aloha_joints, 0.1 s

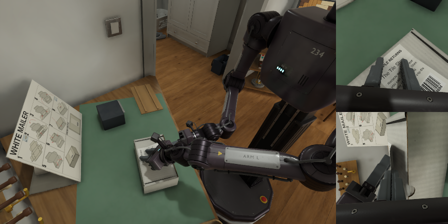R joints 0 8 -46 88 53 -13 -81, 558 -99 865, 96 -17 -23, -22 4 -97, 0. L joints 65 11 -90 58 -26 -2 -113, 641 -108 861, 39 -63 -67, -85 -52 0, 29. Torso joints 768. Base. Camera 790 290 1529, -36 -61 -70, -89 46 6
[1.134, 0.200, -1.572, 1.014, -0.461, -0.032, -1.974, 0.26, -0.002, 0.139, -0.799, 1.543, 0.934, -0.228, -1.407, 0.00, 0.768, 0.000, 0.000, 0.000]

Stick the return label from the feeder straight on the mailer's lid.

[1.131, 0.191, -1.577, 0.997, -0.467, -0.029, -1.974, 0.26, -0.002, 0.139, -0.799, 1.546, 0.934, -0.230, -1.409, 0.13, 0.768, 0.000, 0.000, 0.000]
